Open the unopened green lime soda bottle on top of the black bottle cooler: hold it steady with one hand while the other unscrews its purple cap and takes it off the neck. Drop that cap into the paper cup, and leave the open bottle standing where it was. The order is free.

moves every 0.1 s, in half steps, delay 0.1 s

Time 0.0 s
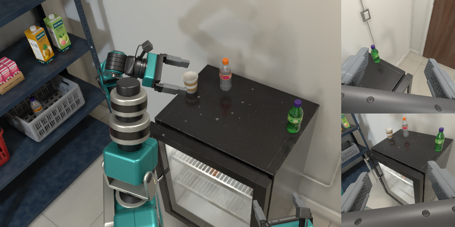C546 R545723377487530595599499514094e518764293 L494687466594534496488521403094e420720517

hold
R502500505 L505506503
R501502514500504500500 L514514508499498502496
R503506531499508502500 L529528518497498505500
R507512550498510503500 L544542527497496510496
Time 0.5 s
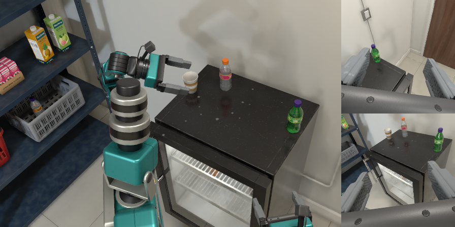C546 R546724379489530595599499511094e518764294 L497690468594535496488521403090e422721517

R508518567498512503500 L561556534496494511500
R509526578499516502497 L571564537496494511496
R511532582499518502500 L575564538496494511500
R513536583501518503495 L577564539495492513496
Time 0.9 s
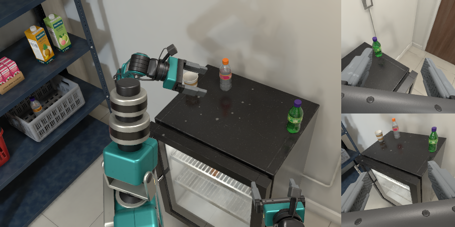C546 R547728395498531595600501501094e521764299 L510702475590543498490517402082e435730522

R512538580501516503500 L578562537494490515500
R511542579499516502500 L579560535496490516495
R510546577500516500500 L579560535496490516500e435420489
R511548575503514499500 L579558535494490515496e443382475
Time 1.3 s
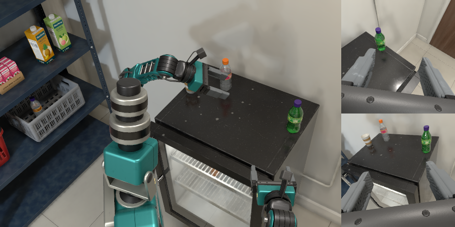C546 R550737413509532594599503489089e524767307 L528716483585553502495512401073e438732522

R513552574502514501500 L585556532494490515500e477362464
R514554572502514501497 L585554532497490514495e522382464
R515554571503514499500 L585552529497492514500e558412471
R515556571503514499500 L586552530494492515496
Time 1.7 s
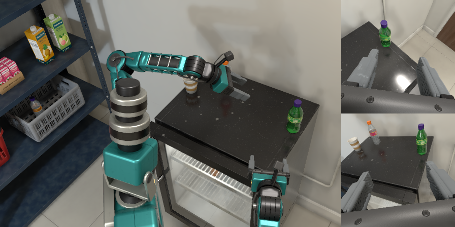C546 R553748429519530593598503479089e525773318 L546729491577563506502508400064e434706516

R516558569503512499500 L587550528494490515500
R516560569501512498497 L588550527494490515495
R517560567502512497500 L589550525494490515500
R518558565504512497500 L588550527494488515496
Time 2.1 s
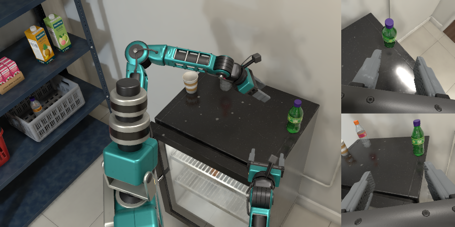C546 R556761444528528592595503470083e523779330 L565741498568573509509504400055e453694510

R520558566504510497500 L590548528494488515500
R522558567504510497500 L591548526494490515496
R522552563504508497500 L586546523495492513500
R522542554503508495500 L578542521496492511500
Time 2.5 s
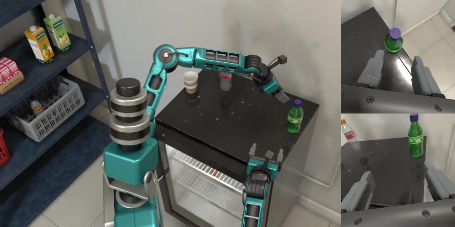C546 R560773459535525590593502464083e518785343 L583753504557581511517501401047e477695503

R519532540502506497500 L560532515497492510500
R513520526 L542520507497496505500
R508508514501502498500 L524508502497498501500
hold
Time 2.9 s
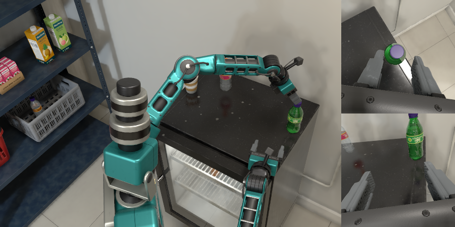C546 R564779467538523590592500461083e515786352 L595759508551585511521500402047e493703496

L504498497500500500500
L501498498
hold
L503506502
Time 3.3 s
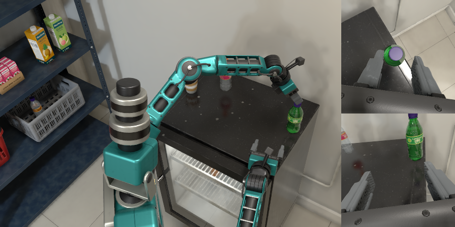C546 R564779468539522589592500460083e515786353 L595759508551586511522500402047e494704495

L508514502
L513528505
L517542507500500500493
L515542506
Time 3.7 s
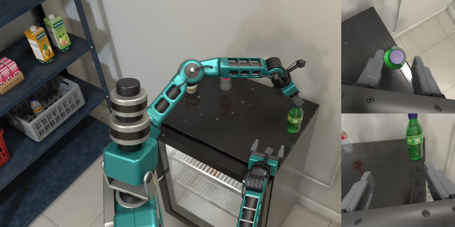C546 R564779467539522589592500460083e515786353 L597764509551586511522500402047e496706495

L511532501
L506518501
hold
hold
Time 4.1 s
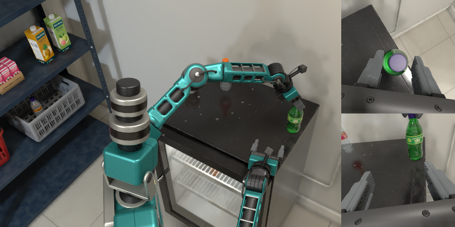C546 R564779468539522589592500460083e515786353 L599770510551585511522500402045e499710494

L500498500500500500475
hold
L500500500
hold
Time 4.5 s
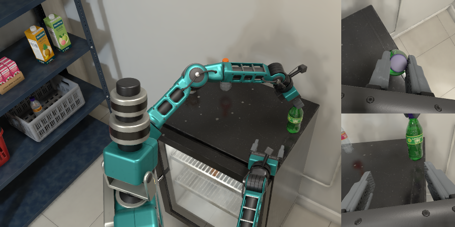C546 R564779468539522589592500460083e515786353 L599770510551585511522500402026e499710494

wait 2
L498494499
L494486494
L481482480
L466484467
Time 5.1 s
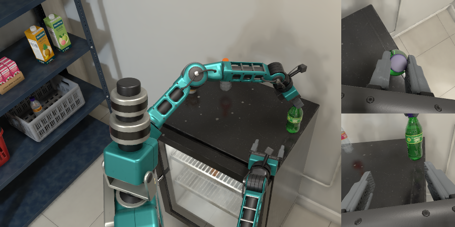C546 R564779468539523589592500460083e515786353 L598768509551586511522500402026e499709494

L453488457e459458516
R500500500 L449496453e456468521
R503504506 L448498450e459476520
R507508516 L449498448e461482520
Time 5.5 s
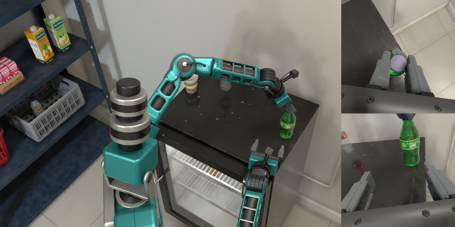C546 R564779468539522589592500460083e515786353 L588767499551585511522500402026e490701497

R513514530 L448498450e465486517
R518518542 L448498450e468484512
R522518551 L453498453e472492514
R523516557 L458498460e479498513
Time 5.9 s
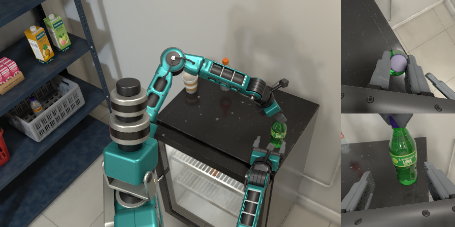C546 R567782475539522590592500460083e516783359 L577767488551585511522500402026e482697501

R522514556 L470500472500500500500e484496507
R520514550500500500491 L482500483
R514510536
R512504520 L498498499
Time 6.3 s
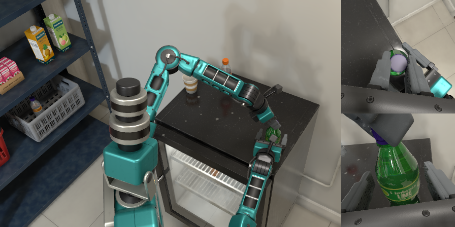C546 R572785487538522590592500461080e517772371 L571767482551585511522500402026e479696502

R507502508 L498498499
hold
R500500500
R500500500500500500471
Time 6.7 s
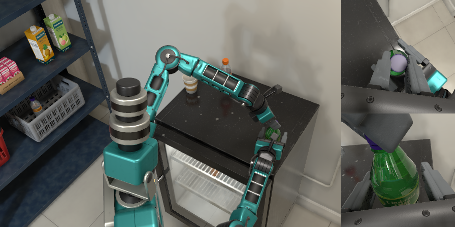C546 R573786489539522590592500460074e517767375 L571767482551585511522500402026e478696502

hold
hold
hold
R500500500
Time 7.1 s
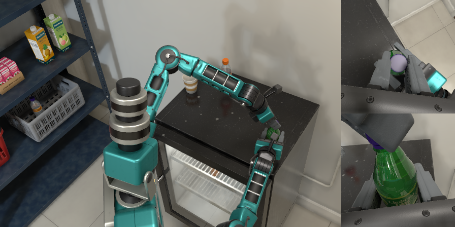C546 R573786489539522590592500461051e517767375 L571767482551585511522500402026e478696502

hold
hold
R500500500500500500493
R498500499500500500504
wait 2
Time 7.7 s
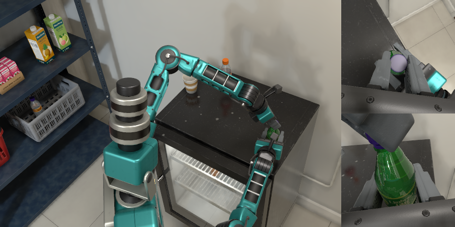C546 R573786489539522589592500460050e517767375 L571767482551585511522500402026e478696502

R500498500
hold
hold
L498500499500502500520
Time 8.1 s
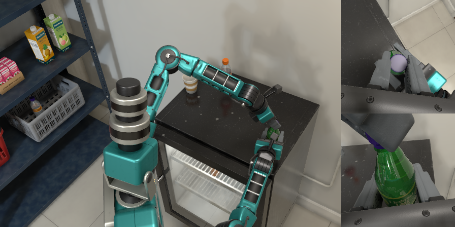C546 R573786489539522589592500460049e517767375 L571767482551585512522500402026e478696502

hold
hold
L498500499499500502500
hold
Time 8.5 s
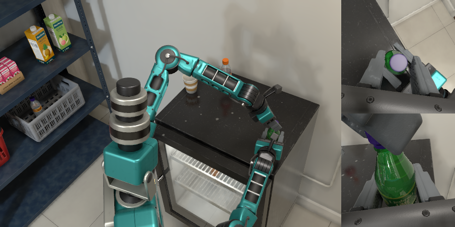C546 R573786489539522589592500460049e517767375 L571767482551585511521500402046e478696503

L500500500
L500498500
L496492500501500503500
L494484499501500507500
L494480499496500516500
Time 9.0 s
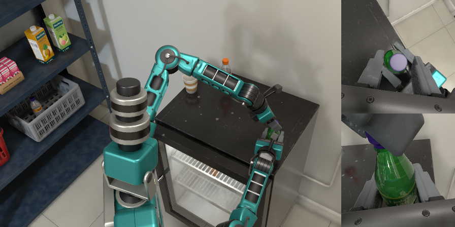C546 R573786489539522589592500460049e517767375 L571766482550586511522500402046e478696502

L496480500493500524500
L498484499495500529500
L501484498495500534500
L503488499492500535500
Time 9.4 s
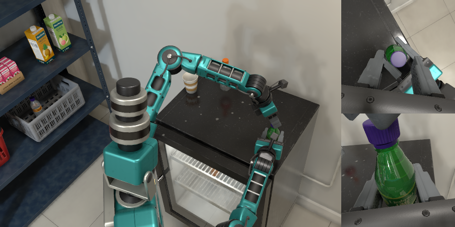C546 R573786489539522589592500460049e517767375 L570762482535593508522500402046e482695500

L503490499492500535500
L501492498494500531500
L501494498494500527500e545534482
L500498500496500519500e534542496
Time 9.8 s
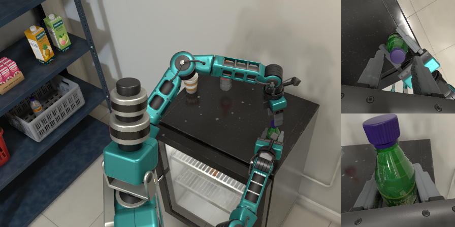C546 R573786489539522589592500460049e517767375 L570759482510599503521500402046e492697493

R500500500 L499502502498506512500
L500500500499544506500e508518502
L498498499499586502500
L499500502500602500500
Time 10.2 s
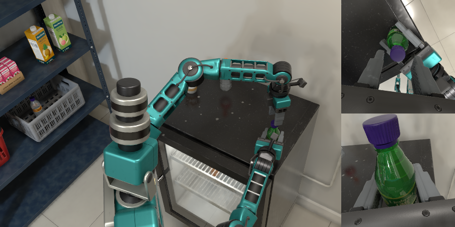C546 R573786489539522589592500460049e517767375 L570759482500600500507500400046e497704492

L500500500501606498500e501512507
L500500500500608500500
L499500502500608500500
L500500500500606500500
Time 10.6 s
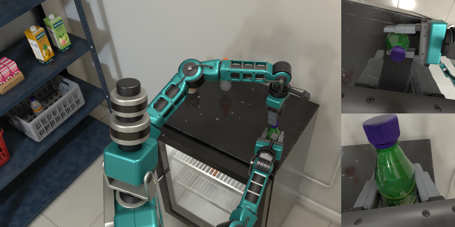C546 R573786489539522589592500460049e517767375 L570759482500600500433500425046e498707493

L500500500500606500500e502512505
L501500498500606500500
L500500500500606500500
L500500500500608500500
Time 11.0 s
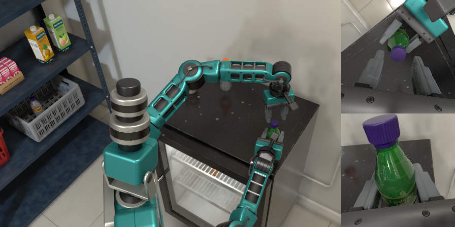C546 R573786489539522589592500460049e517767375 L570759482500600500400500497046e498708494

L500500500500600500500
L500500500500562500500
hold
hold
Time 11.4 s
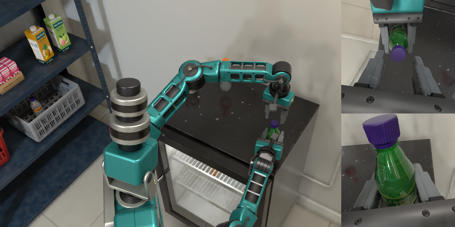C546 R573786489539522589592500460049e517767375 L570759482500600500420500560046e498709495

hold
L498506499
L498514499
L499526502
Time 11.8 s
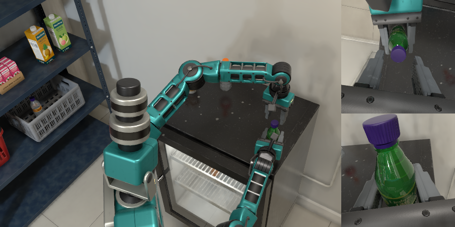C546 R573786489539522589592500460049e517767375 L570760482500600500420500561046e498709495

L500534500500500500494
L500530500
L500518500
L500508500
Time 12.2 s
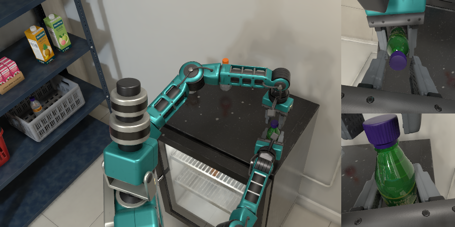C546 R573786489539522589592500460049e517767375 L570767482500600500420500561040e498711496

hold
hold
L498500499500500500476
hold
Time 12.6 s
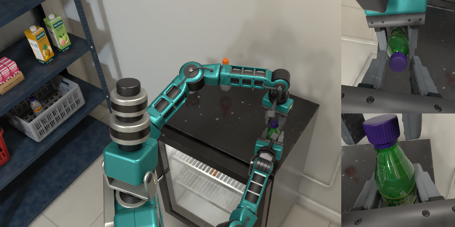C546 R573786489539522589592500460049e517767375 L570767482500600500420500561035e498712496

hold
hold
L500498500500498500500
L500498500500488500500
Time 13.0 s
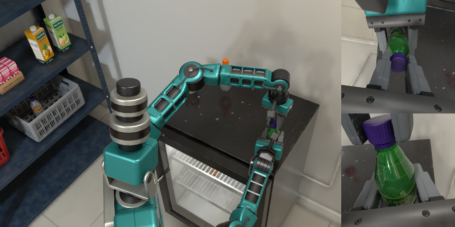C546 R573786489539522589592500460049e517767375 L570767482500600500420500561026e498712496

L500498500500476500500
L500498500500458500500
R502500501499502502504 L501498498500440500500
L503498499501418498500
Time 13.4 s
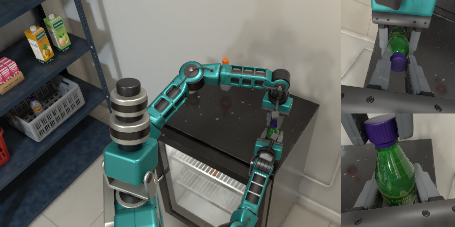C546 R572786488537523590592500462049e518767374 L570767482499600500409499542026e498711496

L503500502501400498500
R505500503 L502500501501392498500e498494499
L500500500501390498500
R500500500500500500500 L498500499501390498500
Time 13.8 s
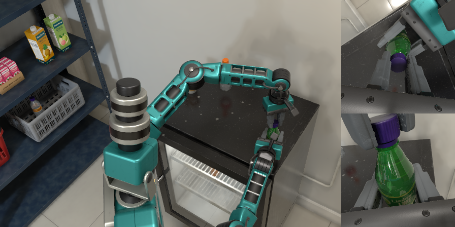C546 R573786489539522589592500460048e517767375 L570767482500600500405500469026e498709495

L498498499500390500500
L498498499500390500500e501490494
L499498497500390500500
L499500497500392500500
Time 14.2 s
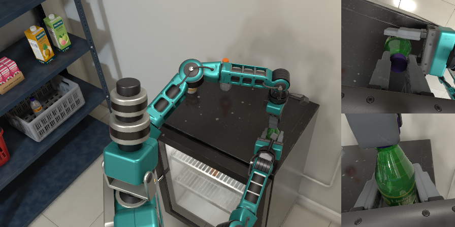C546 R573786489539522590592500460048e517767375 L570767482500600500460500409026e497706493

L498498499500392500500e500494496
L498498499499390502500e500502500
L498500499499390502500e500502500
L499500497500390500500e500500500
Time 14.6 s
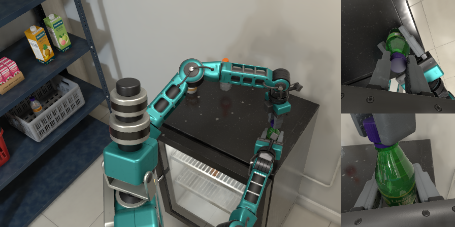C546 R573786489539522590592500460049e517767375 L570767482500600500540500409026e498705492

L497498496500390500500
L497498496497392501500e500500500
L499498497497392501500e501506503
L499500497500390500500e500504500
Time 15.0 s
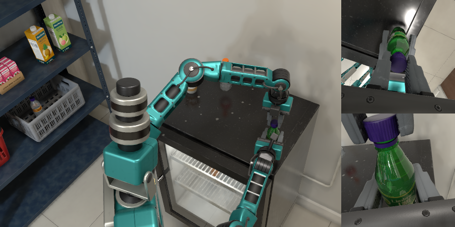C546 R573786489539522590592500460048e517767375 L570767482500600500595500468026e497704492

L499498497500390500500e500500500
L497498496498392499500e502500501
L498498499498396499510
L499500497497428501500e500502500
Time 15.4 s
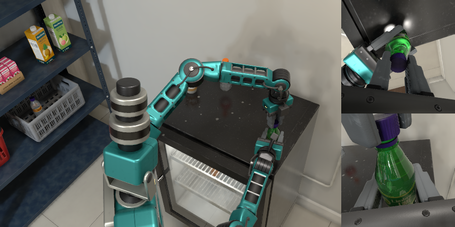C546 R573786489539522590592500460048e517767375 L570767482500600501588499548026e498705492

L499498497498466499500
L499500497498488499500
hold
hold
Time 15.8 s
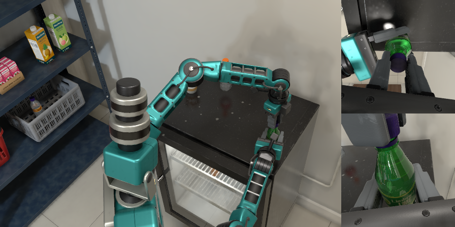C546 R573786489539522589592500460048e517767375 L570767482500600500572500569032e497704492

L499500502500500500500
R500498500 L499500502
hold
hold
L500500500500546500500
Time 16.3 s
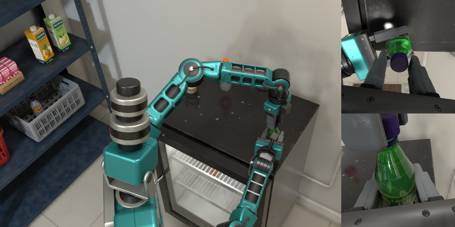C546 R573786489539523589592500460048e517767375 L570767482500600500572500569036e497704492

L500500500500592500500
L500500500499608502500e502518508
L500500500500610500500
L500500500500610500500
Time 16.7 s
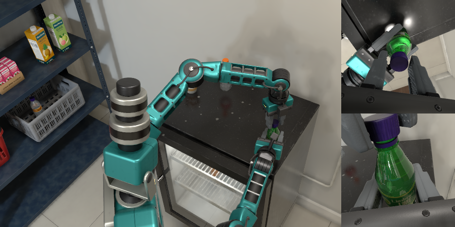C546 R573786489539523589592500460048e517767375 L570767482500600500598500521036e498706493

L498498499500610500500
L500498500500610500500e501514507
L500500500500610500500
L500502500500608500500
